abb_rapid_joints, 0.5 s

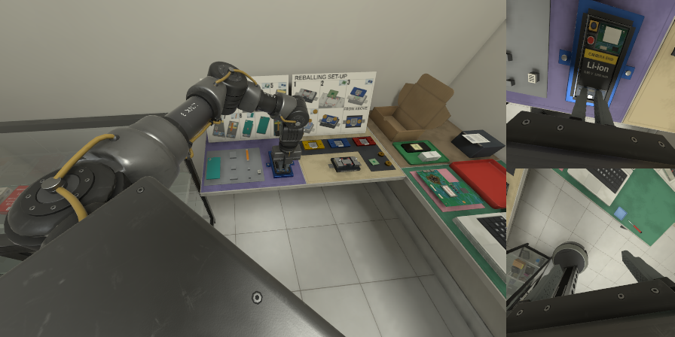R joints -21 147 28 91 -83 51 119, 461 -433 1228, 0 0 -100, 0 -100 0, 110. L joints 88 23 -115 74 -65 5 5, 592 244 779, -1 0 -100, 68 -73 -1, 14. Torso joints 700. Base. Head 37 51. Camera 111 46 1391, 50 38 -77, 60 -80 0
T_ROB_R: MoveAbsJ [-20.8,146.5,28.4,90.6,-83.1,51.1,119.2], vmax, fine, tool0;
T_ROB_R: g_MoveTo 110.0;
T_ROB_L: MoveAbsJ [88.1,22.9,-115.0,73.9,-65.0,5.4,5.3], vmax, fine, tool0;
T_ROB_L: g_MoveTo 14.1;
Set_torso [700.2];
Set_base [0.0,0.0,0.0];
Set_head [37.2,50.7];

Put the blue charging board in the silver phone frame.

T_ROB_R: MoveAbsJ [-20.7,146.5,28.4,90.7,-83.1,51.2,119.3], vmax, fine, tool0;
T_ROB_L: MoveAbsJ [89.9,26.0,-114.1,78.9,-66.6,4.7,6.6], vmax, fine, tool0;
T_ROB_L: g_MoveTo 24.1;
Set_base [-0.1,0.0,0.0];
Set_head [37.1,50.7];
